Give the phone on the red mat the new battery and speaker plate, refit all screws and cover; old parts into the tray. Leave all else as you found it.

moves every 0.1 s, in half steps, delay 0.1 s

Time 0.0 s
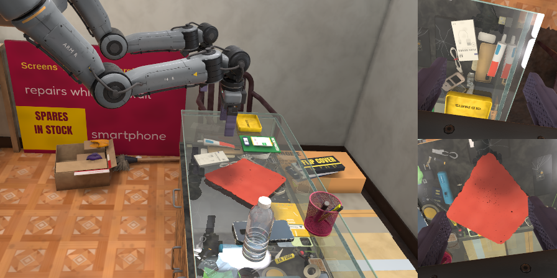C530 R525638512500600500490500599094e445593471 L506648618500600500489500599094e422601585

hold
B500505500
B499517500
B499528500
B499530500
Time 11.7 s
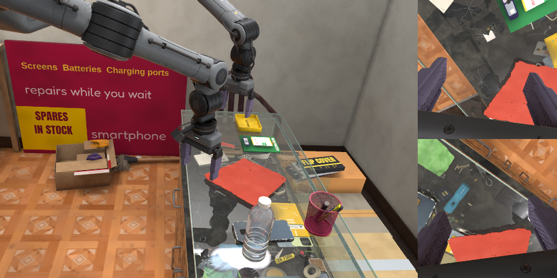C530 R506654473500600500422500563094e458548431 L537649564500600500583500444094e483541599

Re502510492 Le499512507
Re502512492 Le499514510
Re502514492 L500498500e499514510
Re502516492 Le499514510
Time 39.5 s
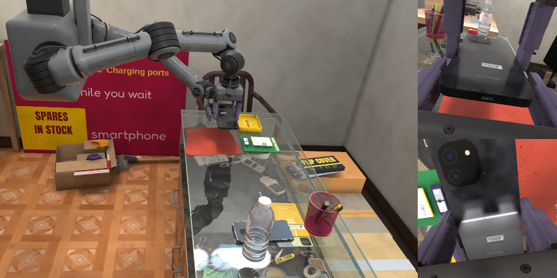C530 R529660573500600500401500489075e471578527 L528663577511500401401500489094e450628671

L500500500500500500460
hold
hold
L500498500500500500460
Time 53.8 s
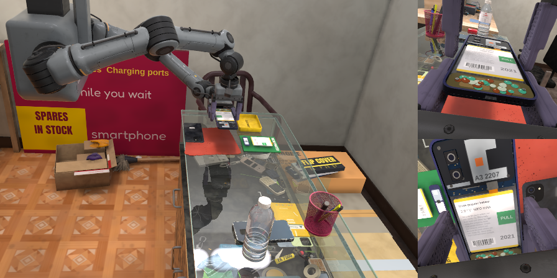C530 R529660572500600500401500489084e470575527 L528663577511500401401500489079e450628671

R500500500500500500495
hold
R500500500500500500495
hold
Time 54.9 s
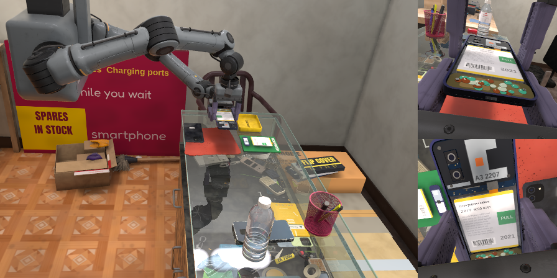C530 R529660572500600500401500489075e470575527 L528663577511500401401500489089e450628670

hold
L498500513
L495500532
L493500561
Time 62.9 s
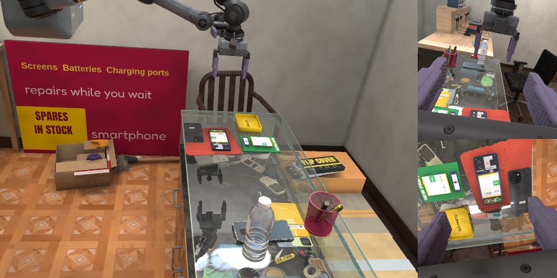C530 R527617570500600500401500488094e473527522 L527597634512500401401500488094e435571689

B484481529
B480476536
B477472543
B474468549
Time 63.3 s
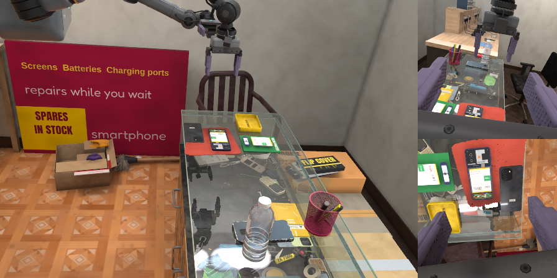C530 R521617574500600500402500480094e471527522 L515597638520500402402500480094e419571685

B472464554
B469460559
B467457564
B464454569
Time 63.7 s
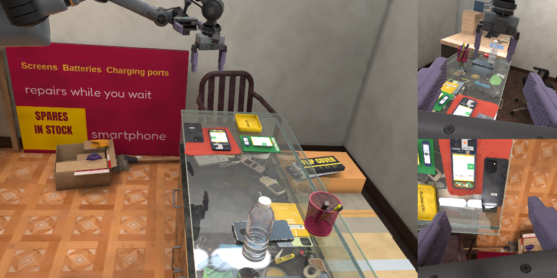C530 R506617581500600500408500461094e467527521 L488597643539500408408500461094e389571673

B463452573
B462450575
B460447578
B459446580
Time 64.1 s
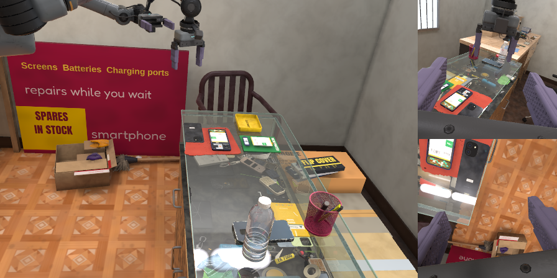C530 R486617587500600500419500441094e462527519 L455597643559500419419500441094e353571650

B459445581
B459445582
B458445582
B459445581
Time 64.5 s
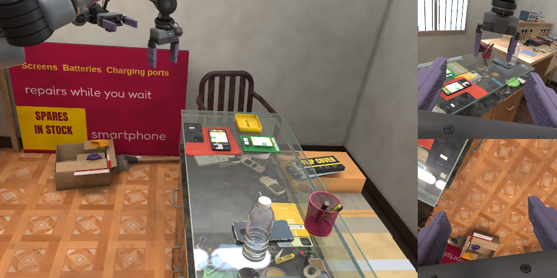C530 R464617587500600499436500423094e458527515 L420597633577500436436500423094e319571615

B459446579
B460448577
B462450575
B464452572
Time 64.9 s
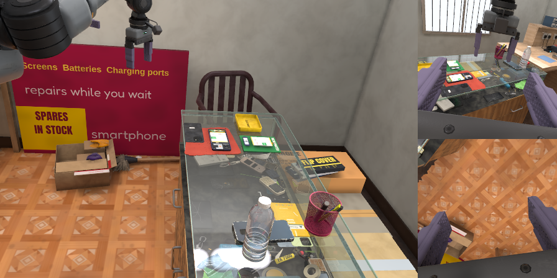C530 R446618582500600499454500411094e455527511 L393597618589500454454500411094e296571573

B465455568
B467458562
B470461558
B473465553
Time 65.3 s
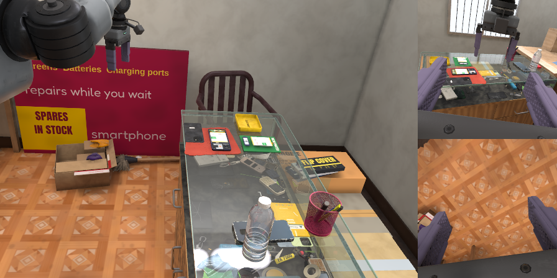C530 R427618573500600500476500403094e453527506 L367597596597500476476500403094e284571534

B476470547
B478474541
B481478534
B485482527
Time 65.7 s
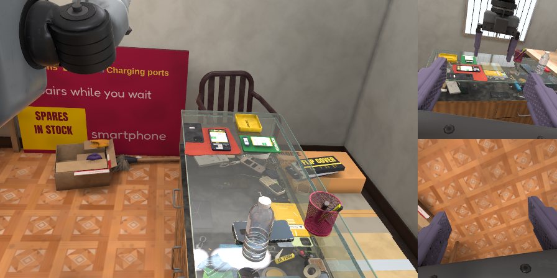C530 R418618566500600500490500400094e452527503 L355597580599500490490500401094e281571505

B489487520
B493492513
B497496506
hold
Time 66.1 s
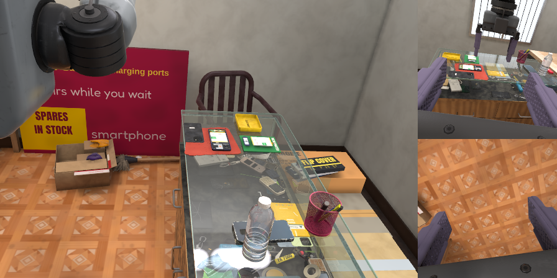C530 R414618563500600500496500400094e452527502 L351597574600500495495500400094e281571493

hold
hold
hold
hold
R516502496
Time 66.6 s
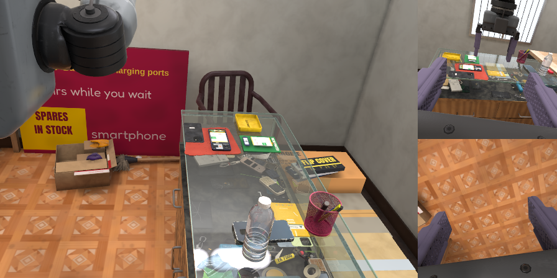C530 R414617563500600500496500400094e452527502 L351597574600500495495500400094e282571492

R534504490
R559506483
R581508477
R602510472
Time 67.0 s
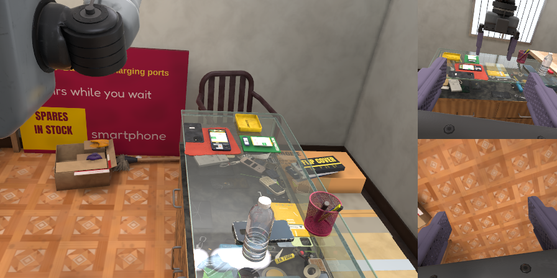C530 R421618561500600500496500400094e461526501 L351597574600500495495500400094e282571492

R612512467e599486472
R616514465
R616514465
R615514467e595516460
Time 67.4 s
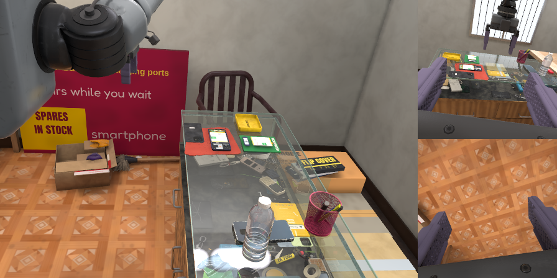C530 R445621554500600500496500400094e482524495 L351597574600500495495500400094e282571492

R615512467
R616514465
R616514465
R615514467e571522446
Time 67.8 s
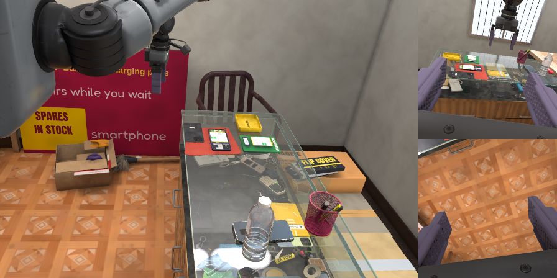C530 R471624546500600500496500400094e502527485 L351597574600500495495500400094e282571492

R614514466
R616514465
R617512466
R616512465
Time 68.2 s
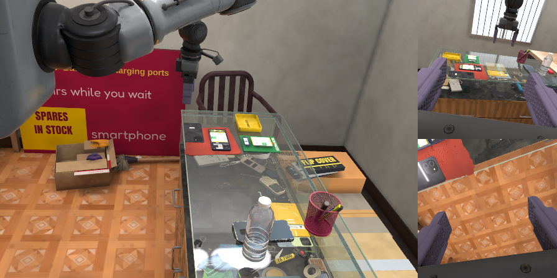C530 R493627539500600500496500400094e517531472 L351597574600500495495500400094e282571492

R615514463e540526450
R613514459
R610514454
R608512451500494500500e531526448
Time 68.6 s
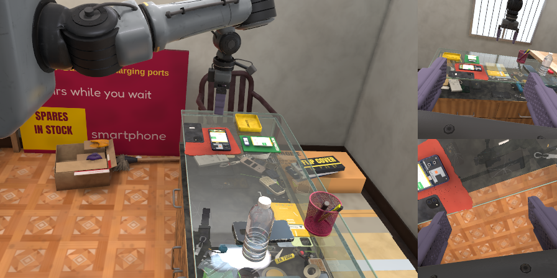C530 R522630530500600500496500400094e526536461 L351597574600500495495500400094e282571492

R607512446500486500500
R606514440499462498500
R601514438499440498500
R598512433500430500500
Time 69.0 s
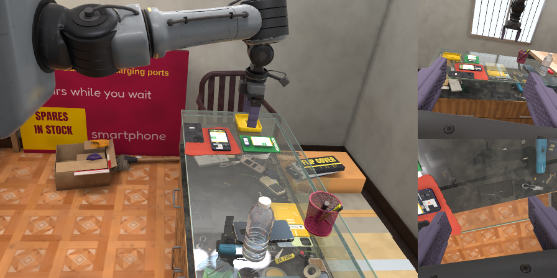C530 R546633517500600500511500401094e532541449 L351597574600500495495500400094e282571492

R596512430500428500500e517524453
R596514425500428500500e515526457
R592514423500428500500e513524463
R591512421502428499500
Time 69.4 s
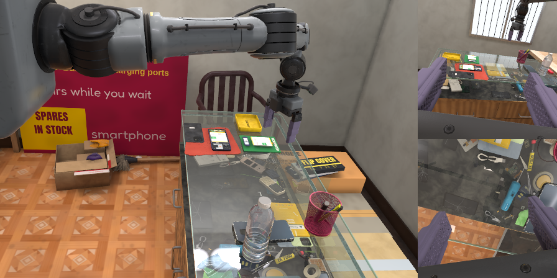C530 R568636502500600500560500420094e535545440 L351597574600500495495500400094e282571492

R589512422500430500500
R585510427499434498500
R577510433501438497500
R563510444500450500500e496516518
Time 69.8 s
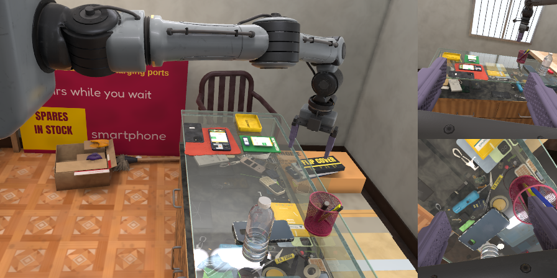C530 R587638484500600500592500462094e536548436 L351597574600500495495500400094e282571492

R544506464500466500500e493514525
R522502483499482498500e496508514
R508500493499494498500
hold
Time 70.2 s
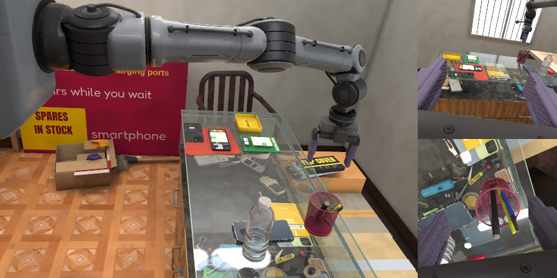C530 R597640475500600500599500489094e535551440 L351597574600500495495500400094e282571492

R500500500
hold
hold
hold
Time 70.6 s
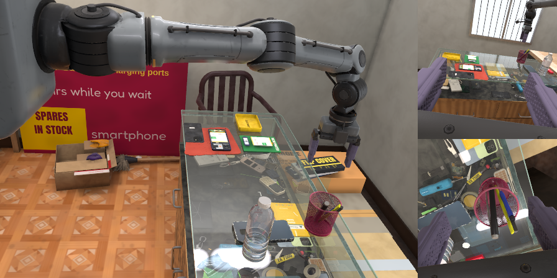C530 R597640475500600500599500489094e535551440 L351597574600500495495500400094e282571492

R498500501
hold
hold
hold
R507510489505502504495
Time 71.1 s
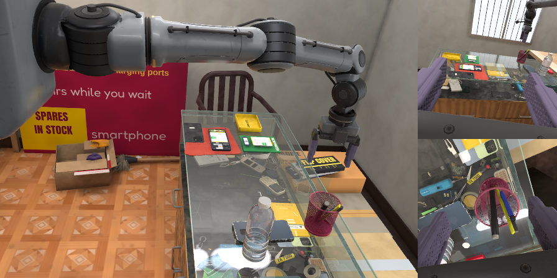C530 R597640475500600500599500489094e535551439 L351597574600500495495500400094e282571492

R514520476511506507500
R522532458518512511495
R531540448522516515500e498542497
R531540450522514515495
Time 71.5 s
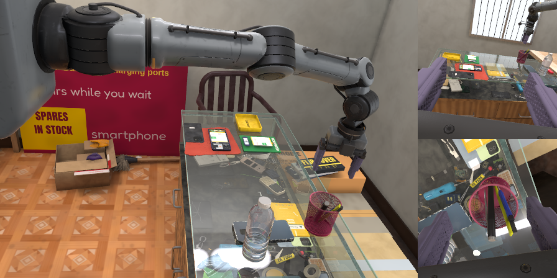C530 R601645468493599510598508483089e535554438 L351597574600500495495500400094e282571492

R527538455520512514500
R524530457517510513495
R518522467513508511500
R513514479508506507495
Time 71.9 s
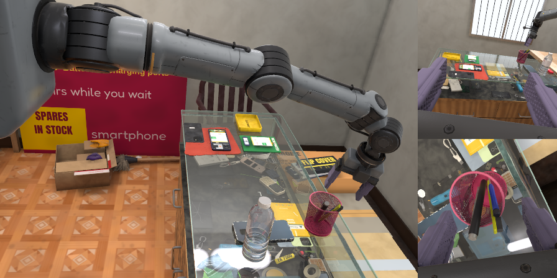C530 R606653458484596524595522477080e535564435 L351597574600500495495500400094e282571492

hold
R503502501502502499495
hold
R500500500502500499495
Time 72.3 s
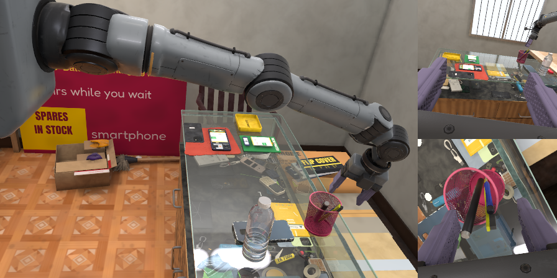C530 R607654457482595527594524475070e535567431 L351597574600500495495500400094e282571492

hold
R500500500500500500495
hold
R500500500500500500495
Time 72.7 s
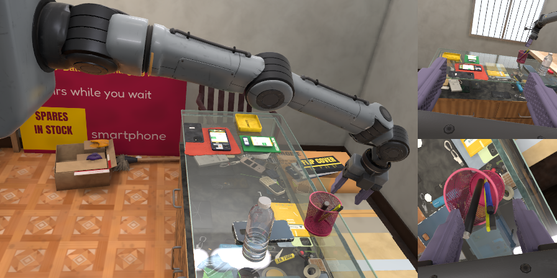C530 R607654457482595527594524475060e535566431 L351597574600500495495500400094e282571492

hold
R500500500500500500495
R500500500
R500500500500500500495
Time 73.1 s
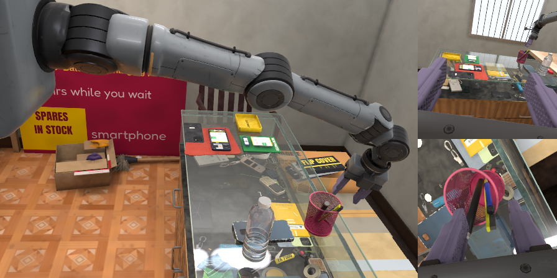C530 R607654457483595527594524475050e535566431 L351597574600500495495500400094e282571492

hold
R500500500500500500495
hold
R500500500500500500495
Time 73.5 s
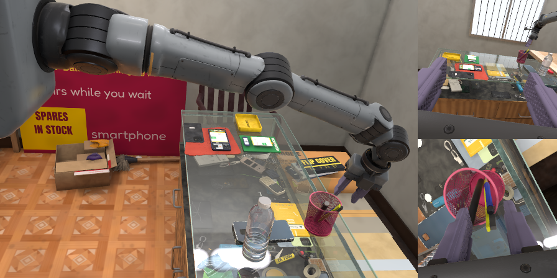C530 R607654457483595527594524475040e535566431 L351597574600500495495500400094e282571492

hold
R500502500500500500485
R498510501503500501500
R498518501507500501500
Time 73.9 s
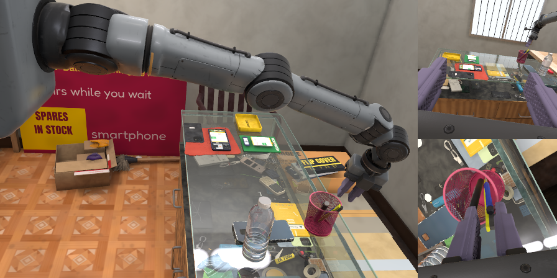C530 R607654457482595527594525475020e535567431 L351597574600500495495500400094e282571492

R496522500508502502500
R496520500508502502500
R497518502507500501500
R498516501504500500500
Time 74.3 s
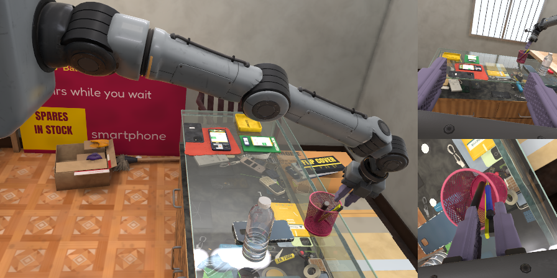C530 R606659457481593533593527476020e534572429 L351597574600500495495500400094e282571492

R498516504
R498514504e483546507
R496512505e490532503
R495512503e497508499
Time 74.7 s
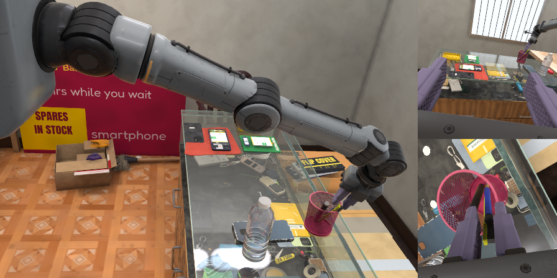C530 R606662458481592534593528477020e532579429 L351597574600500495495500400094e282571492

R499506503500502500500
hold
hold
R500500500500500500480
hold
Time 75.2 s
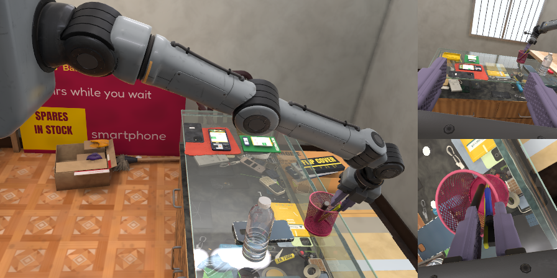C530 R605663458481592534593528476020e531581429 L351597574600500495495500400094e282571492

hold
hold
hold
hold
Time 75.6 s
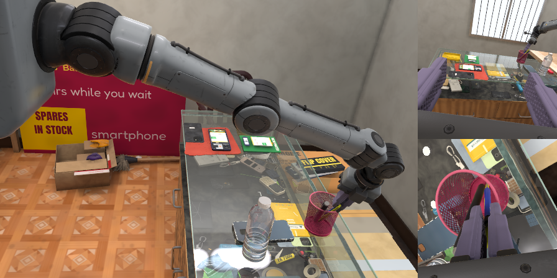C530 R605663458481592534593528476010e531581429 L351597574600500495495500400094e282571492

hold
hold
hold
R503488501e514472492 L512512493500500500460
R504478500e521444481 L526528485500500500460
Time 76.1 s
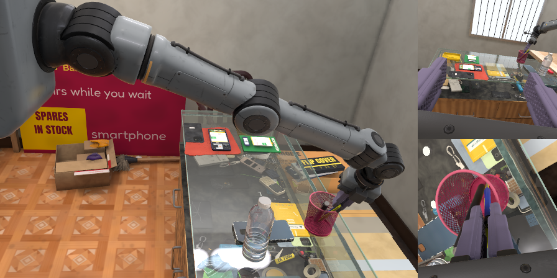C530 R605663458481592534593528476010e531581429 L351598574600500495495500400094e282571492

R508470498e520440482 L543550474500500500460
R501472497e517446486 L553560468500500500460
R497472499e512448489 L548552471500500500460
R499472498 L538542478
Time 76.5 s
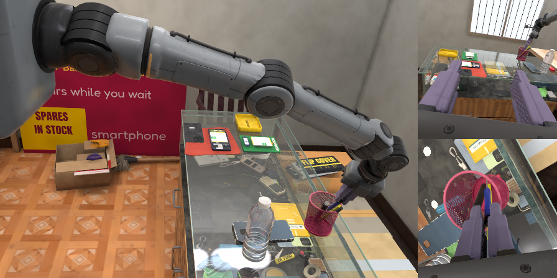C530 R606657458482592534593528476010e535568426 L361608568600500495495500400055e282574492

R499472498 L531538482
R496472498 L531536482
R496464498 L536540478
R495454498 L539544476
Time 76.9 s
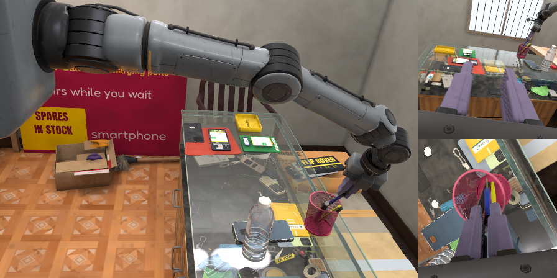C530 R605651457482592534593528476010e537560424 L368617564600500495495500400036e284577492

R493446499 L540544477
R492436502 L547552473
R489424504 L556566466
R482432517 L558566465
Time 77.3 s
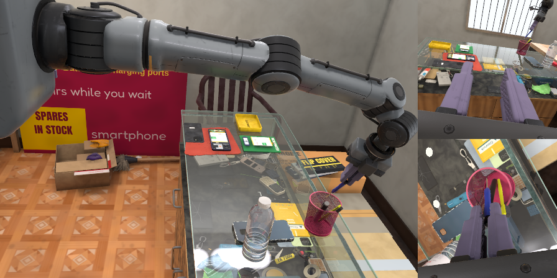C530 R604638456482592534593527475010e537557428 L378628557600500495495500400036e288582492

R470462533498498501500 L549554472
R458486540 L538544478
R455492542497498502500 L537544477
R452490545495496498500 L546552472
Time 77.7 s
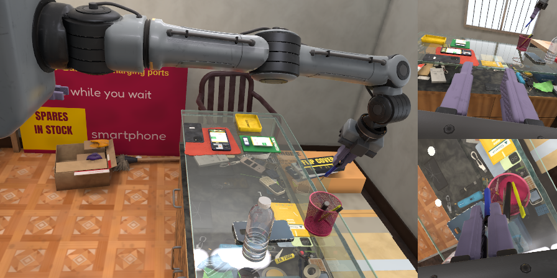C530 R597631463481593533593527476010e537554432 L389640551600500495495500400036e295589492

R449490556 L550554471
R446492563498498497500 L551558469
R437496572496496498500 L556566466
R430498576495496498500 L557564468500500500500
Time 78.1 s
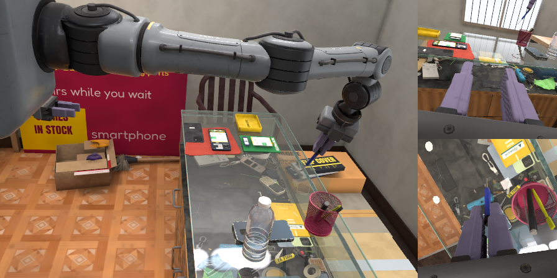C530 R585629476483594529594524477010e537552416 L400653544600500495495500400036e303597491

R430498576495498498500 L547550473
R428498575495498498500 L528532484
R428498575495496498500 L510514494
R428498575495496498500
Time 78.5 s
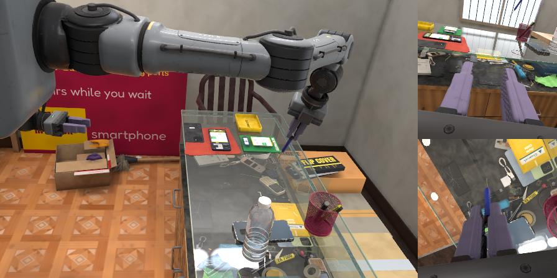C530 R570629493484596524595522478010e538551417 L409662539600500495495500400036e314605488

R427498574495498498500
R423500567495498498500
R417500561495496498500
R412500552494496497500e494488542 Le500502500
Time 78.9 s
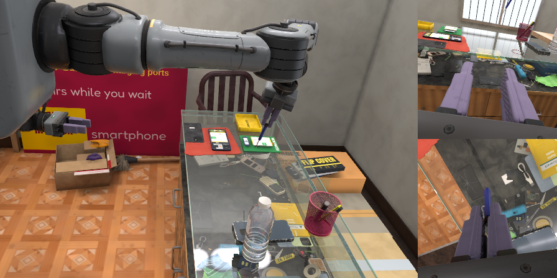C530 R553629508485597519596519479010e537550427 L409662539600500495495500400036e314605488

R408500545492496498500
R406498537494496497500
R402504526491496496500
R400504522491496496500
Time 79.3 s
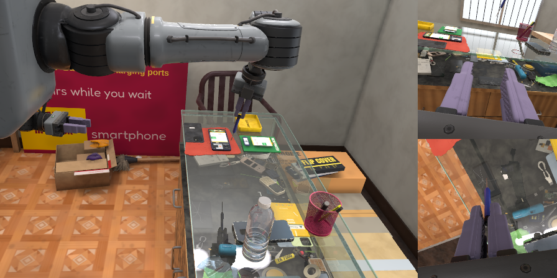C530 R532629518487598513597515481010e536548436 L409662539600500495495500400036e314605488

R400504522492496498500
R399504520492496498500
R399504520492496498500e477486561
R397502521492496498500e473480566
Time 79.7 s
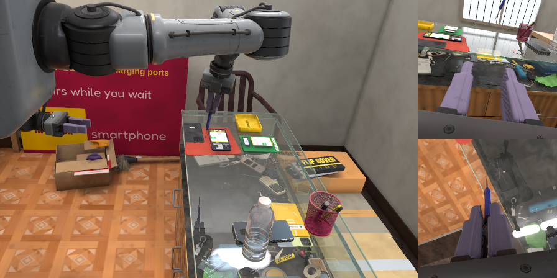C530 R512630522489599507598512483010e533547447 L409662539600500495495500400036e314605488

R399502520492496498500e462476574
R399502520491494496500e455472578
R400502522491496496500e451474576
R399502520492496498500e442476576
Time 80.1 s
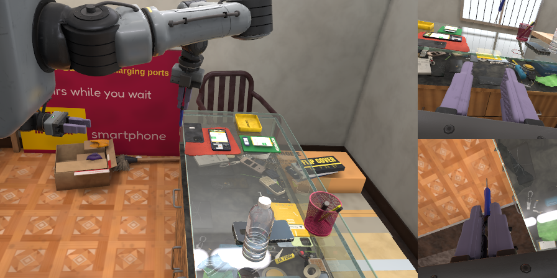C530 R487631527492600499599508486010e525541463 L409662539600500495495500400036e314605488

R399504520492496498500e437480575
R400502522492496498500e434486570
R399504520492496498500
R399502520492496498500e417488565
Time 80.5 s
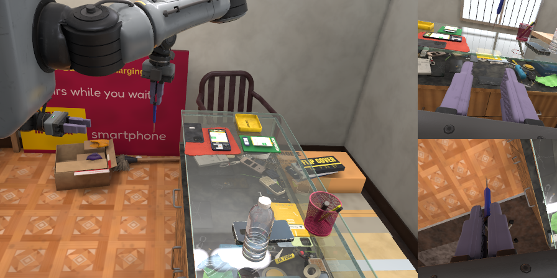C530 R464631532494600492599505489010e511537480 L409663539600500495495500400036e314605488

R399502520492496498500e408480561
R400502522492496498500
R399502520492496498500
R401506519492496498500
